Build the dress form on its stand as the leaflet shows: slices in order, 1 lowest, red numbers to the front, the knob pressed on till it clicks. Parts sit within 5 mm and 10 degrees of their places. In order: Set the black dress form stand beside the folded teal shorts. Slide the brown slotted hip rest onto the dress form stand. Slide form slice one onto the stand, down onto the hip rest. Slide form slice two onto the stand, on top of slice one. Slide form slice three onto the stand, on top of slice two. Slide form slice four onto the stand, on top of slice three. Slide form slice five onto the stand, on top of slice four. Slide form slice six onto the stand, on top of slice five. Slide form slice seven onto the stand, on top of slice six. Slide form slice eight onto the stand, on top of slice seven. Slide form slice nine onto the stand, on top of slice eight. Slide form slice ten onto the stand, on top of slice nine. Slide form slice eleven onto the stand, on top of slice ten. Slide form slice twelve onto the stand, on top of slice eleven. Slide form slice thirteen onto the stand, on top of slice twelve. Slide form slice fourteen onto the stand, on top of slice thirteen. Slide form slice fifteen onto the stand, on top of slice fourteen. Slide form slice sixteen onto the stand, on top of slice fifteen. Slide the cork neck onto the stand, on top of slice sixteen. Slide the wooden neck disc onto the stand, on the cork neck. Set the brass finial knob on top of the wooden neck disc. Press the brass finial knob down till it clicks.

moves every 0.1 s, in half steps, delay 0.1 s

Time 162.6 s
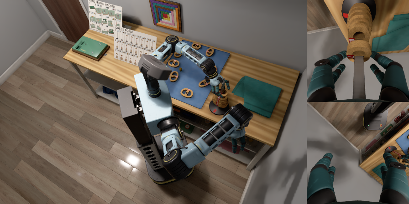C558 R548753344500600500475500597111t519434631i519566631m481566631r481434631e484715305 L560822448543581459569500573047t519534631i519470631m481461631r481540631e483778526

L497536500
hold
hold
hold
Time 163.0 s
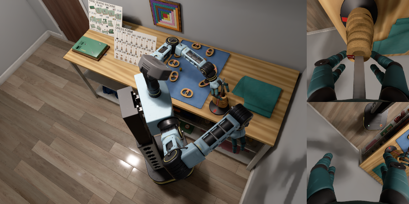C558 R548753344500600500475500597111t519434631i519566631m481566631r481434631e484715305 L560829448543581459569500573047t519534631i519470631m481461631r481540631e483780525

hold
hold
hold
hold
L496498502
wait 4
L499498501t500499500i500501500
Lt500499500i500499500
L497496503t500502500i500498500m500498500r500502500
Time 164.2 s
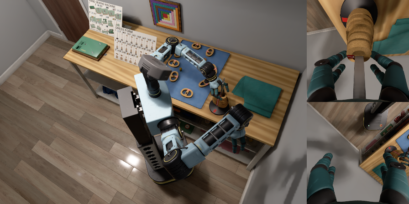C558 R548753344500600500475500597111t519434631i519566631m481566631r481434631e484715305 L560828448543581459568500573048t519534631i519469631m481461631r481540631e482780525

L493494505t500504500i500497500m500495500r500505500
L480488517t500512500i500485499m500489500r500511500
L463480532t500519500i500477499m500483500r500517500
L442472556i500481499m500489499r500512499
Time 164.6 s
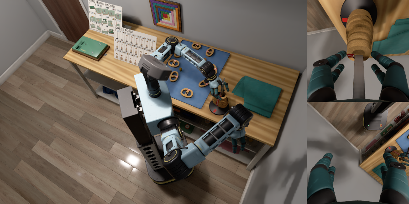C558 R548753344500600500475500597111t519434631i519566631m481566631r481434631e484715305 L559828449543581459568500573059t519539631i519464632m481456631r481544632e481780526

L425468578500498500500t500509500i500489500m500494500r500505500
L423472600500490500500i500496500
L433484617501480499500
L450500627500468497500
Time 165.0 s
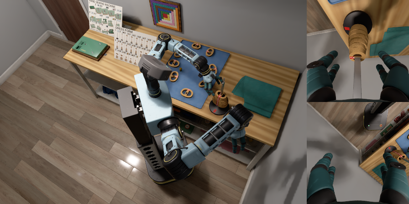C558 R548753344500600500475500597111t519434631i519566631m481566631r481434631e484715305 L549823460544580460567500574092t519555631i519446631m481445631r481555631e468776533

L468514635500458497500
L479524637500454497500r500500499
L483528638501452496500
L485528640501450496500
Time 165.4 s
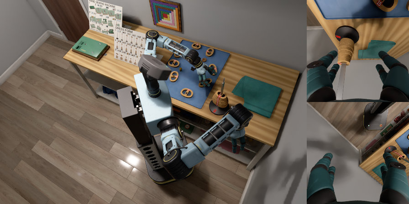C558 R547752344500600500475500597111t519434631i519566631m481566631r481434631e484715305 L543824481553579470551499586093t519555631i519445631m481445632r481554632e449770536

L485528640501450496500
L488528639503450497500
L488528639503450497500
L489528638501450496500
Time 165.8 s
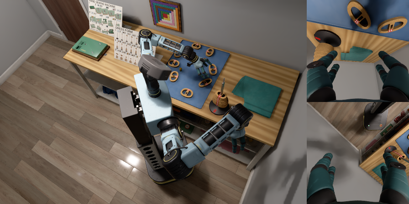C558 R547752344500600500475500597111t519434631i519566631m481566631r481434631e484715305 L541829504561578485526498597093t519555631i519445631m481445632r481554631e438766536

L486528638501450496500
L486528638501450496500
L486528638501450496500
L489528638501450496500
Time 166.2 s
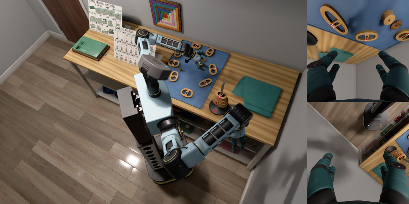C558 R548752344500600500475500597111t519434631i519566631m481566631r481434631e484715305 L540834527564577503499498600093t519555631i519445631m481445632r481554631e434764535

L489528638501450496500
L489528638501450496500
L489528638501450496500
L490528636503450497500
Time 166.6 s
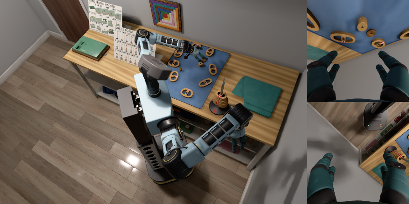C558 R547752344500600500475500597111t519434631i519566631m481566631r481434631e484715305 L538839550562575520472498596093t519555631i519445631m481445632r481554631e434764535

L489528638503448497500
L490528636503448497500
L490526636503448494500
L492526638503450494500e557530503
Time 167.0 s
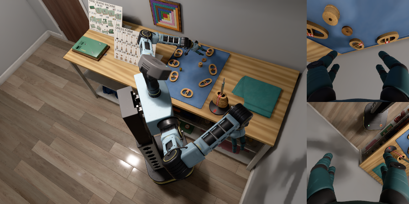C558 R547752344500600500475500597111t519434631i519566631m481566631r481434631e484715305 L536844572556574537446499584093t519555631i519445631m481445632r481554631e439768536

L492528635501450496500
L491534627503452497500
L492540611503456497500
L493542583503466497500
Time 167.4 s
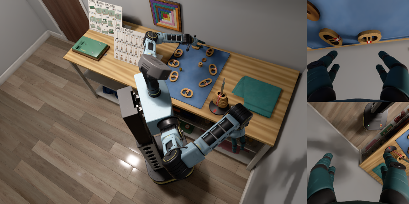C558 R547752344500600500475500597111t519434631i519566631m481566631r481434631e484715305 L534849595546573551426500567093t519555631i519445631m481445632r481554631e448773536

L494540554501476499500
L496528529503486500500
hold
hold
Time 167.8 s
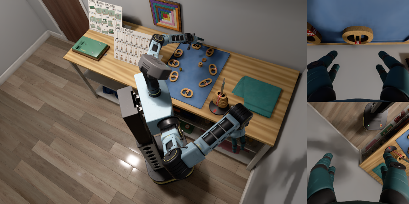C558 R548752344500600500475500597111t519434631i519566631m481566631r481434631e484715305 L533855606538572558416501555093t519555631i519445631m481445632r481554631e458779534

hold
hold
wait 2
L500498497
hold
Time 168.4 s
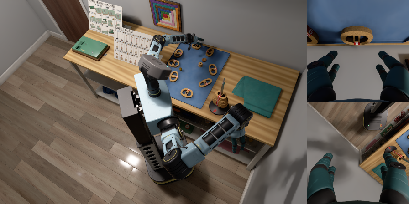C558 R547752344500600500475500597111t519434631i519566631m481566631r481434631e484715305 L533856607537572559416500553093t519555631i519445631m481445632r481554631e459780534

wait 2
L501514496
L503530494499498499500
L503542494
L501546496
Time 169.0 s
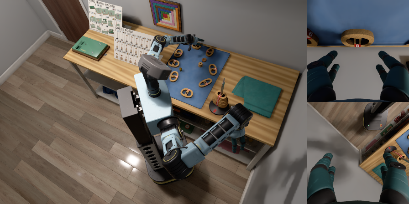C558 R547752344500600500475500597111t519434631i519566631m481566631r481434631e484715305 L534859606537572559415500553093t519555631i519445631m481445632r481554631e460781533

L500544497
L497538497
L497524497
hold
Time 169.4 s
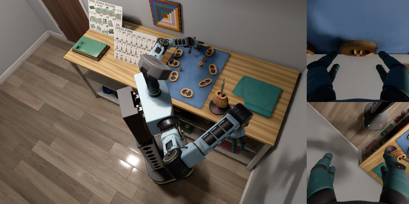C558 R548752344500600500475500597111t519434631i519566631m481566631r481434631e484715305 L534866606537572559415501553093t519555631i519445631m481445632r481554631e464786531

hold
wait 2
Lt500492500i500511500
hold
L500498497t500494500i500510500
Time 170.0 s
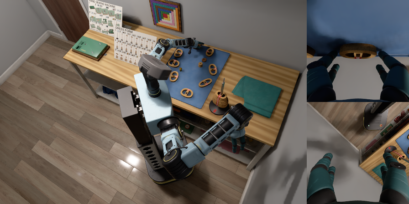C558 R547752344500600500475500597111t519434631i519566631m481566631r481434631e484715305 L534867606537572559415501553090t519553631i519447631m481445632r481554631e465787531

hold
Lt500497500i500508499
Lt500496500i500511499
Lt500494500i500513499
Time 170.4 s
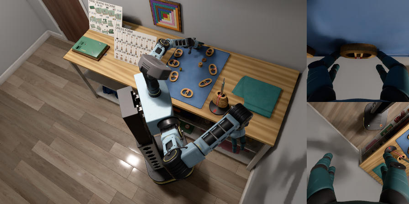C558 R547752344500600500475500597111t519434631i519566631m481566631r481434631e484715305 L534867606537572559415501553078t519549631i519455631m481445632r481554631e465787530

Lt500492501i500515500
Lt499490501i500516500
Lt499488501i500517500
hold
hold
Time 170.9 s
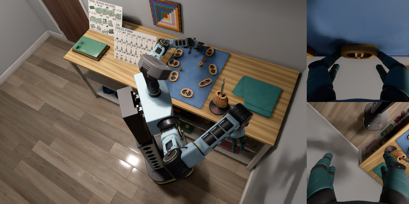C558 R547752344500600500475500597111t519434631i519566631m481566631r481434631e484715305 L534867606537572559415501553077t518549631i519456631m481445632r481554631e465787530

L499474499
L497446497500502500500
L493414483500514500500
L488396465500528500500
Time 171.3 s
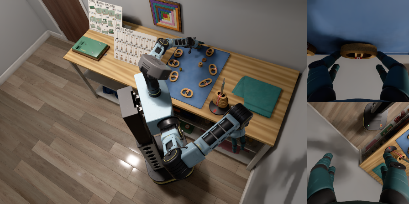C558 R548752344500600500475500597111t519434631i519566631m481566631r481434631e484715305 L534864606537572559415500553077t518548631i519456631m481445632r481554631e463785532

L478390437500550500500
L470392414500570500500
L468396398500584500500
L466398391500590500500
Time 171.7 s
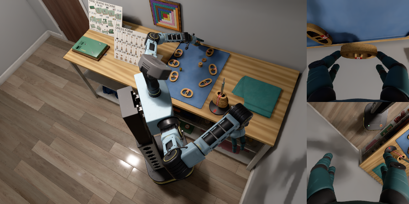C558 R547752344500600500475500597111t519434631i519566631m481566631r481434631e484715305 L532848599548572549429500570077t518548631i519456631m481445632r481554631e447773536

L470398390499592499500e400444486
L471396388499594499500e414460482
L473394387498596496500
L473394387498596496500
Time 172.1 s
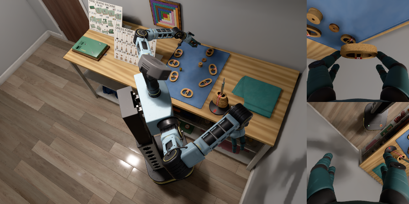C558 R547753344500600500475500597111t519434631i519566631m481566631r481434631e484715306 L527833581564573521469499595077t518548631i519455631m481445632r481554631e430763534

L473394387497596495500
L474394388497596497500
L474396388497596497500
L473398390497596497500
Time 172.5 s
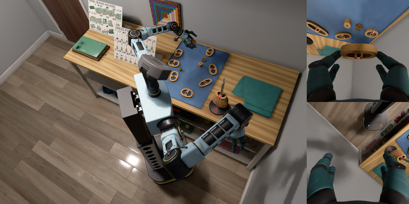C558 R547752344500600500475500597111t519434631i519566631m481566631r481434631e484715305 L523816563567573487520500598077t518548631i519456631m481445632r481554631e422760531

L473398390499594499500
L473396390499594499500
L473398390497594500500
L473398390497594500500
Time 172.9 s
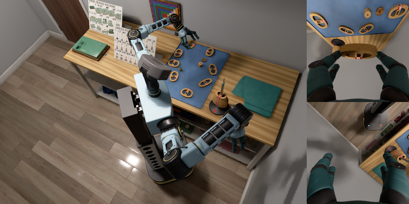C558 R547752344500600500475500597111t519434631i519566631m481566631r481434631e484715305 L519800545552573455565500576077t518548631i519455631m481445632r481554631e424760532

L474398388497594500500
L474398388499594499500
L474402385499594499500
L472410381497594500500
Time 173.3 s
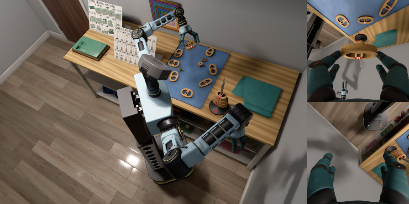C558 R548752344500600500475500597111t519434631i519566631m481566631r481434631e484715305 L515785527524572435594500534077t518548631i519456631m481445632r481554631e432761535

L472430375499588501500
L470450371499582501500
L470476371499574501500e562498499
L471492374497564500500e555496498
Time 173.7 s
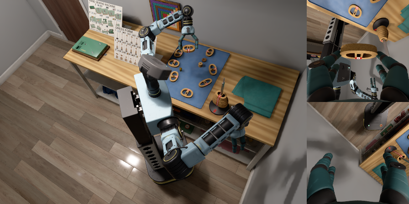C558 R548752344500600500475500597111t519434631i519566631m481566631r481434631e484715305 L510773508490572432599500487077t518548631i519456631m481445632r481554631e445762537

L474502394497552500500
L479504419497538500500
L486502450
hold
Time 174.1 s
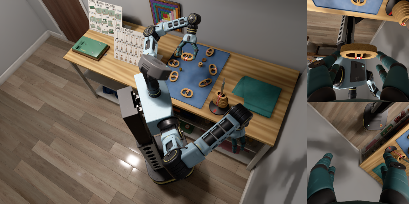C558 R547753344500600500475500597111t519434631i519566631m481566631r481434631e484715305 L506772490470572438590501457077t518548631i519456631m481445632r481554631e452761537

L497500489499504499500
hold
hold
hold
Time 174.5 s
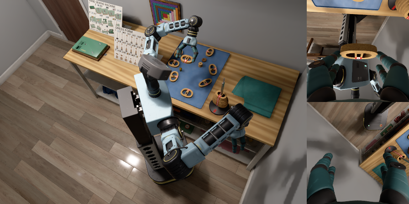C558 R547752344500600500475500597111t519434631i519566631m481566631r481434631e484715305 L505772487467572439588500453077t518548631i519456631m481445632r481554631e454761536

B503498497
B512491487
B523481473
B533472461
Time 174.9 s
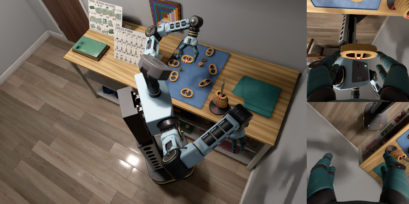C558 R547752343500600500477500597111t519434631i519566631m481566631r481434631e485715304 L507772486467572439587499451077t518548631i519456631m481445632r481554631e458761535

B540466453
B544463450
B543464451
L491498503500500500500 B537469457
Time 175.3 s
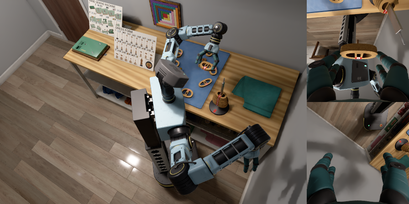C558 R559753318500600500490500599111t519434631i519566631m481566631r481434631e490715290 L538772466458572444580500440077t518548631i519456631m481445632r481554631e494761523

B528477466
B517486479
hold
hold
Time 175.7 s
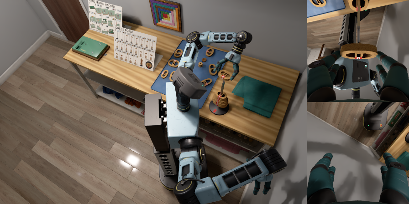C558 R564753299500600501500499600111t519434631i519566631m481566631r481434631e491715278 L559772448452572449573501432077t518548631i519456631m481445632r481554631e520761510

hold
hold
hold
hold
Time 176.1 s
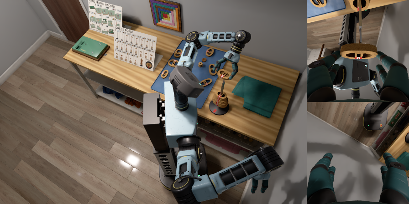C558 R562752301500600500500500600111t519434631i519566631m481566631r481434631e492715279 L557772450453572449573500432077t518548631i519456631m481445632r481554631e521761510

hold
hold
hold
hold
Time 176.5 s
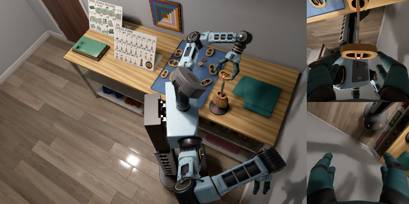C558 R564753300500600500500500600111t519434631i519566631m481566631r481434631e492715278 L558772449453572449573500432077t518548631i519456631m481445632r481554631e521761510

L500500500
hold
hold
L495516497500498500500
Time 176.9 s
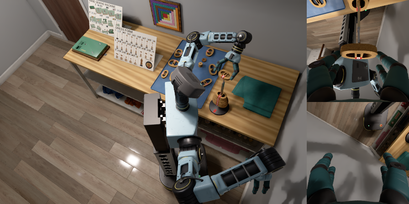C558 R564753300500600500500500600111t519434631i519566631m481566631r481434631e492715279 L558772449453572449573500432077t518548631i519456631m481445632r481554631e521761510

L493534496502496501500
L493552496
L496564498
L498568499
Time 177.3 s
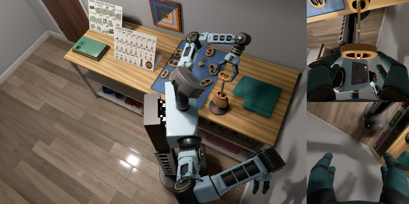C558 R563752300500600500500500600111t519434631i519566631m481566631r481434631e492715279 L558777449453572449574501433077t518548631i519456631m481445632r481554631e519762510

L498566499
L497558501
L496544500
L497526501
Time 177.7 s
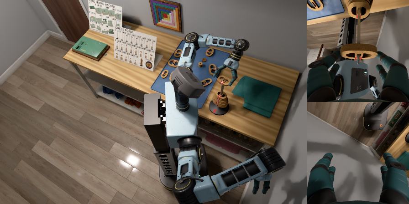C558 R563753300500600500500500600111t519434631i519566631m481566631r481434631e492715279 L558787449453572449574501433077t518548631i519456631m481445632r481554631e517764511

hold
L498504499
hold
hold
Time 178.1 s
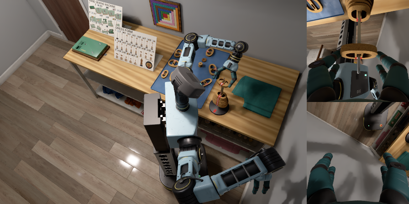C558 R563752300500600500500500600111t519434631i519566631m481566631r481434631e492715279 L558791449453572449574501433077t518548631i519456631m481445632r481554631e516764511

hold
L498504499
L498510499
L498514499501500498500
L497514501
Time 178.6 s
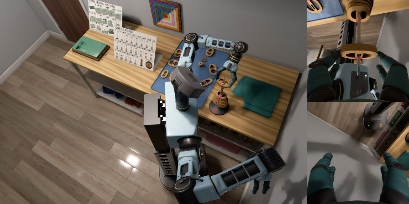C558 R563752300500600500500500600111t519434631i519566631m481566631r481434631e492715279 L558792449453572449574501433077t518548631i519456631m481445632r481554631e516764511

L497510501
hold
hold
hold
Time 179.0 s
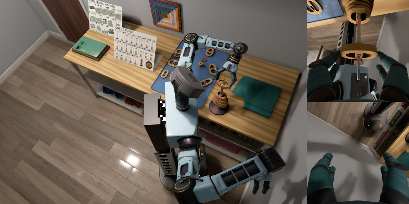C558 R563752300500600500500500600111t519434631i519566631m481566631r481434631e492715279 L558793449454572449574501433077t518548631i519455631m481445632r481554631e516765511

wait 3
L497500501
hold
hold
L497520501
L497542501
